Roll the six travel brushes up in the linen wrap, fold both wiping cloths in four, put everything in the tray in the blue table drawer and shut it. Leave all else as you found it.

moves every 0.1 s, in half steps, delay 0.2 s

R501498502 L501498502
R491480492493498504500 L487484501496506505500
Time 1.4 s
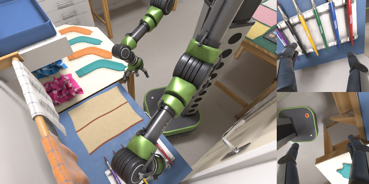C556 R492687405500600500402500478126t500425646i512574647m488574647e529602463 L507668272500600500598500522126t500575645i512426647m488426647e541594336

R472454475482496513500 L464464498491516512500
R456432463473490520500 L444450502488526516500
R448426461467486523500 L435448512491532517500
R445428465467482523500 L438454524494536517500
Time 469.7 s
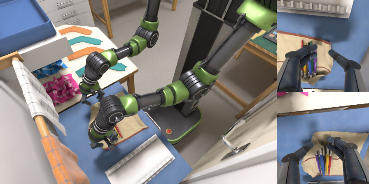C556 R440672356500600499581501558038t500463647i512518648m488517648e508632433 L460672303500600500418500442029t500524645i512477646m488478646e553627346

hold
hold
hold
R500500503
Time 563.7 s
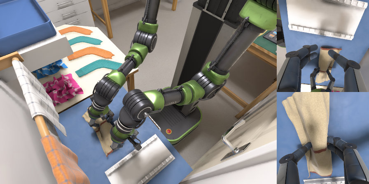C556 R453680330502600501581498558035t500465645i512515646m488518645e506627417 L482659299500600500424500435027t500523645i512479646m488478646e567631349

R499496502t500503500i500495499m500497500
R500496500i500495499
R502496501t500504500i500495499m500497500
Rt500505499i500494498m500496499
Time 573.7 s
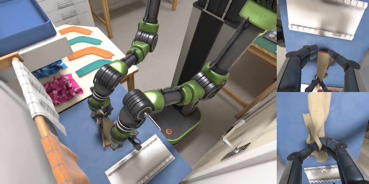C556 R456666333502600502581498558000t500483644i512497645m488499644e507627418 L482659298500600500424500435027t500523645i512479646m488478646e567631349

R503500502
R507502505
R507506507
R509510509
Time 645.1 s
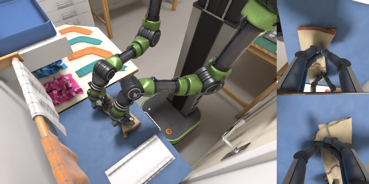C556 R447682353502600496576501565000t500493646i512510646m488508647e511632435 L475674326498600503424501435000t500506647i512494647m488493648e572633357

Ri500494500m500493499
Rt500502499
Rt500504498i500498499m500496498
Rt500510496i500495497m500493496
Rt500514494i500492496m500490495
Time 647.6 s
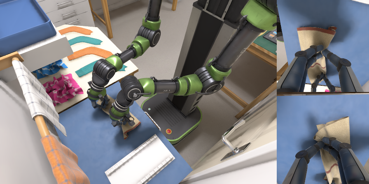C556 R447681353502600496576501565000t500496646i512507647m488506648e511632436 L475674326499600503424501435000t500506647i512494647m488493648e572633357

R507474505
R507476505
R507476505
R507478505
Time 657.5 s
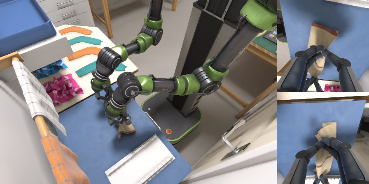C556 R454669358502600497578500563000t500496646i512507647m488506648e515633440 L473666325499600503422501437000t500506647i512494647m488493648e568632355

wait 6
R498500499 L498498499
R493500495499500502500 L493498495499500502500
R487498491 L487498491
R480498486 L482498487498500503500
R476498483498502503500 L479498485
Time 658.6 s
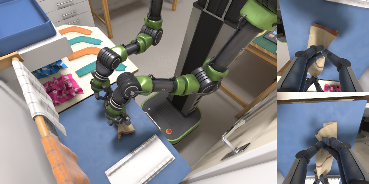C556 R453669358502600497578501563000t500496646i512507647m488506648e515633439 L472666324498600503422500437000t500506647i512494647m488493648e568632355

R474500481 L478500482498500503500
R476500483498500503500 L478500482
R474498481498500503500 L476500483499500504500
R474498481498500503500 L476498483499500504500
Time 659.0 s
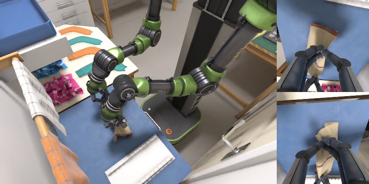C556 R448669354500600496578502562000t500496646i512507647m488506648e512633436 L468666321497600502422499438000t500506647i512494647m488493648e565631354

R474498481498500503500 L476500483498500503500
R474498481497500505500 L476498483497500505500
R474500481 L477500484
R474500481498500503500 L477500484498500503500
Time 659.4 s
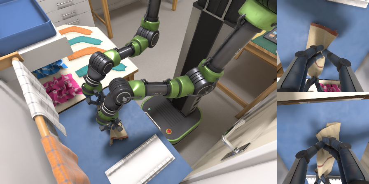C556 R443669351499600495578505562000t500496646i512507647m488506648e509632433 L463666318495600501422496438000t500506647i512494647m488493648e561630353

R472498480498500503500 L476498483498500503500
R474498481498500503500 L476498483498498503500
R474498481498500503500 L477500484498498503500
R474500481498500503500 L476498483498500503500
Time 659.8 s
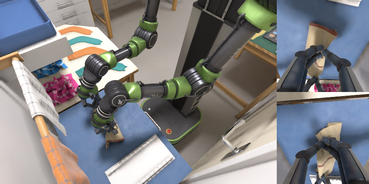C556 R438669347497600493578507562000t500496646i512507647m488506648e507631429 L459667314493600499422494438000t500506647i512494647m488493648e558629351

R474498481498500503500 L477500484498500503500
R476498483498500503500 L477498484498500503500
R477498484498500503500 L479500485498500503500
R482498487498500503500 L484498488498500503500
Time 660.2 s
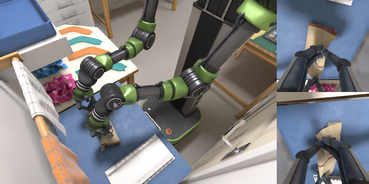C556 R433669343495600492578509562000t500496646i512507647m488506648e503629426 L454667311491600498422492437000t500506647i512494647m488493648e554628350

R486500492 L489500492
hold
R498498499
L502498501
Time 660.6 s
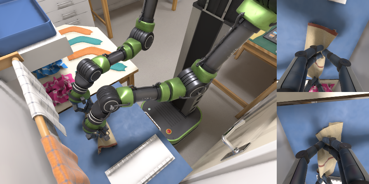C556 R429670341494599491578511562000t500496646i512507647m488506648e501628423 L451667309490599497423490437000t500506647i512494647m488494648e551626348

hold
hold
hold
hold
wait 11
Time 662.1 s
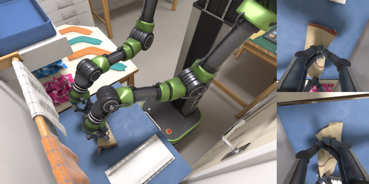C556 R429670341493599491578511562000t500496646i512507647m488506648e501628423 L451667309490599497423490437000t500506647i512494647m488493648e551626348

hold
R503498502 L505498503
R508500506 L508498506
R513502509 L513498509
R518502513 L518498513
R520504514 L521498515
R523504516 L523498516
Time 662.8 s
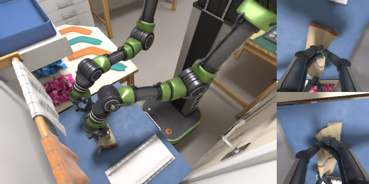C556 R431670342493599491578511562000t500496646i512507647m488506648e502629425 L452667310490599497423490437000t500506647i512494647m488494648e553627349

R523504516 L523498516
R523504516 L523498516
R521506515 L526500516
R522504513 L526498516
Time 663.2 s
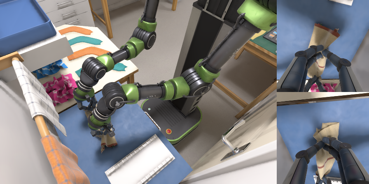C556 R434671345493599491578511562000t500496646i512507647m488506648e505630427 L456667312490599497423490437000t500506647i512494647m488494648e556628351

R521506515 L524498515
R521504515 L521498515
R516502512 L516498512
R513502509 L513500509
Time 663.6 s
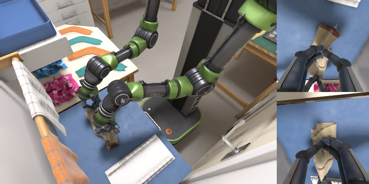C556 R438672347493599491578511562000t500496646i512507647m488506648e508631431 L460667315490599497423490437000t500506647i512494647m488494648e561630353

hold
hold
hold
hold
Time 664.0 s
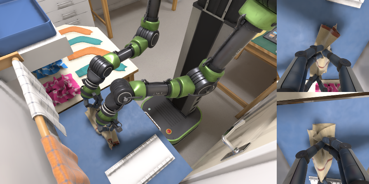C556 R440672348493599491578511562000t500496646i512507647m488506648e509632433 L462667316490599497423490437000t500506647i512494647m488494648e562631353

Rt500509495i500494497m500493496
Rt500495498i500505499m500505498
Rt500482499i500514499m500516499
Rt500483500i500517500m500517500
Rt500483500m500515500
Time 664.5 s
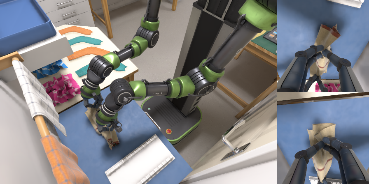C556 R440672348493599491578511562002t500491645i512511646m488510646e509632433 L462667316490599497423490437000t500506647i512494647m488494648e562631353

Rt500492500i500507500m500507500
Ri500502500
hold
hold
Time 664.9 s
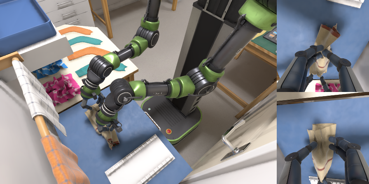C556 R440672348493599491578511562031t500476645i512524646m488523647e509632433 L462667316490599497423490437000t500506647i512494647m488494648e562631353

hold
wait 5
R503496502 L504496505
R504490505 L507494507
R506484509 L510492510
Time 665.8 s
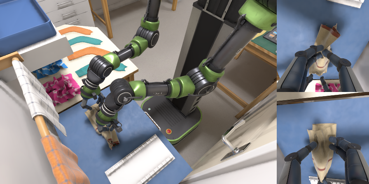C556 R440672348493599491578511562031t500475645i512524646m488523647e509632433 L462667316490599497423490437000t500506647i512494647m488494648e562631353

R507480510 L515490510
R510476514 L516488512
R510472514 L517486514
R510472514 L517486514
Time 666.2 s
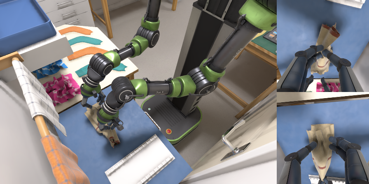C556 R441670350493599491578511562031t500475645i512524646m488523647e510632433 L463666318490599497423490437000t500506647i512494647m488494648e564631354

R508472513 L518486516
R508472513 L518486516
R510472514 L518486516
R510472514 L517486514
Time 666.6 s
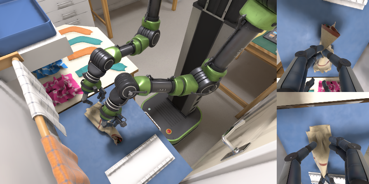C556 R442665352493599491578511562031t500475645i512524646m488523647e511632435 L466663320490599497423490437000t500506647i512494647m488494648e566632355

R510472514 L517486514
R510474514 L517486514
R508474513 L515486513
R507480510 L512488511
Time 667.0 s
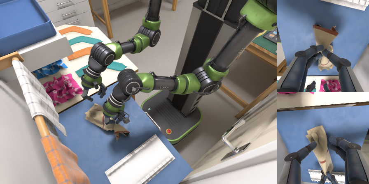C556 R443660354493599491578511562031t500475645i512524646m488523647e511632436 L469661323490599497423490437000t500506647i512494647m488494648e569632356

R505484506 L509492509
L507494505
L503496502
R502498501
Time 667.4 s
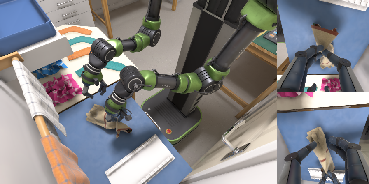C556 R444657356493599491578511562031t500475645i512524646m488523647e512633436 L471660325490599497423490437000t500506647i512494647m488494648e570633356

hold
hold
hold
hold
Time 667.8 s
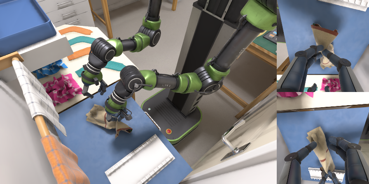C556 R444657356493599491578511562031t500475645i512524646m488523647e512633436 L471659325490599497423490437000t500506647i512494647m488494648e570633356

hold
L498500499
L496500495
L490500490
R502498501 L486500485
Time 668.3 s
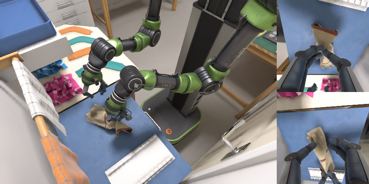C556 R444657356493599491578511562031t500475645i512524646m488523647e512633436 L471660325490599497423490437000t500506647i512494647m488494648e570633356

L483502483
L483504483
L480504483
L480504483
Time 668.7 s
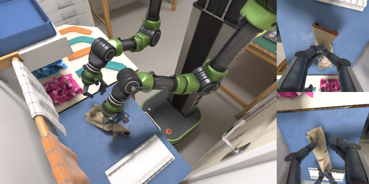C556 R444657356493599491578511562031t500475645i512524646m488523647e512633436 L468660322490599497423490437000t500506647i512494647m488494648e568632355

L480504483
L481504482
L480506483
L482510484
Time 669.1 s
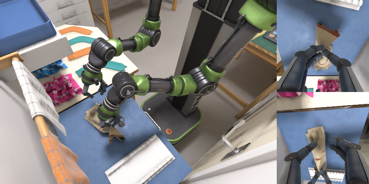C556 R444657356493599491578511562031t500475645i512524646m488523647e512633436 L464661319490599497423490437000t500506647i512494647m488494648e564631354

L482512487
L484512488
L487510491
L492506494
